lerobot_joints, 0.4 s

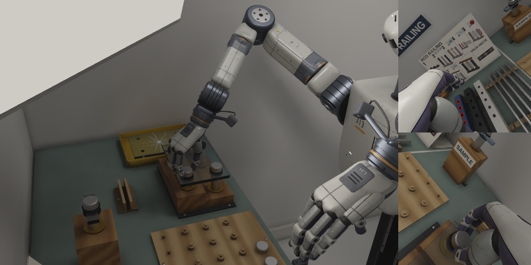R joints 136 48 -145 115 83 -34 47, 549 -218 926, 0 0 -100, 94 34 0, 26, tips 14 25 124, 23 67 125, 6 67 126, -10 43 56, -22 42 51. L joints 107 68 -63 116 87 -101 46, 460 305 1135, 0 0 -100, -100 0 0, 96, tips 15 12 123, 21 -106 124, 4 -106 125, -13 -107 122, -28 -104 102. Torso joints 593. Base. Camera 798 692 1596, -26 -83 -50, -96 30 0
{"right_j1.pos": 136.4, "right_j2.pos": 47.9, "right_j3.pos": -144.9, "right_j4.pos": 114.7, "right_j5.pos": 82.6, "right_j6.pos": -34.1, "right_j7.pos": 47.4, "right_grip.pos": 28, "right_thumb_x.pos": 14.1, "right_thumb_y.pos": 25.4, "right_thumb_z.pos": 124.3, "right_index_x.pos": 23.4, "right_index_y.pos": 66.9, "right_index_z.pos": 125.4, "right_middle_x.pos": 5.6, "right_middle_y.pos": 66.8, "right_middle_z.pos": 125.8, "right_ring_x.pos": -10.1, "right_ring_y.pos": 42.6, "right_ring_z.pos": 56.0, "right_little_x.pos": -21.9, "right_little_y.pos": 41.6, "right_little_z.pos": 51.1, "left_j1.pos": 106.6, "left_j2.pos": 68.0, "left_j3.pos": -62.6, "left_j4.pos": 116.2, "left_j5.pos": 86.9, "left_j6.pos": -100.8, "left_j7.pos": 46.2, "left_grip.pos": 100, "left_thumb_x.pos": 15.1, "left_thumb_y.pos": 12.0, "left_thumb_z.pos": 123.1, "left_index_x.pos": 21.1, "left_index_y.pos": -105.7, "left_index_z.pos": 124.2, "left_middle_x.pos": 4.0, "left_middle_y.pos": -106.2, "left_middle_z.pos": 125.3, "left_ring_x.pos": -12.5, "left_ring_y.pos": -106.9, "left_ring_z.pos": 121.5, "left_little_x.pos": -28.1, "left_little_y.pos": -104.4, "left_little_z.pos": 102.2, "t1.pos": 593.1, "forward.pos": 0.0, "left.pos": 0.0, "turn_left.pos": 0.0}

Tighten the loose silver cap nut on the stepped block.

{"right_j1.pos": 124.0, "right_j2.pos": 43.6, "right_j3.pos": -126.9, "right_j4.pos": 117.0, "right_j5.pos": 67.6, "right_j6.pos": -71.3, "right_j7.pos": 99.7, "right_grip.pos": 12, "right_thumb_x.pos": 17.3, "right_thumb_y.pos": 42.6, "right_thumb_z.pos": 120.2, "right_index_x.pos": 22.4, "right_index_y.pos": 58.9, "right_index_z.pos": 122.4, "right_middle_x.pos": 5.6, "right_middle_y.pos": 57.8, "right_middle_z.pos": 121.8, "right_ring_x.pos": -10.1, "right_ring_y.pos": 43.5, "right_ring_z.pos": 56.0, "right_little_x.pos": -21.3, "right_little_y.pos": 40.8, "right_little_z.pos": 51.4, "left_j1.pos": 106.6, "left_j2.pos": 68.1, "left_j3.pos": -62.6, "left_j4.pos": 116.2, "left_j5.pos": 87.0, "left_j6.pos": -100.7, "left_j7.pos": 46.0, "left_grip.pos": 100, "left_thumb_x.pos": 15.1, "left_thumb_y.pos": 12.0, "left_thumb_z.pos": 123.1, "left_index_x.pos": 21.1, "left_index_y.pos": -105.7, "left_index_z.pos": 124.2, "left_middle_x.pos": 4.0, "left_middle_y.pos": -106.2, "left_middle_z.pos": 125.3, "left_ring_x.pos": -12.5, "left_ring_y.pos": -106.9, "left_ring_z.pos": 121.5, "left_little_x.pos": -28.1, "left_little_y.pos": -104.4, "left_little_z.pos": 102.2, "t1.pos": 592.9, "forward.pos": 0.0, "left.pos": 0.1, "turn_left.pos": 0.0}
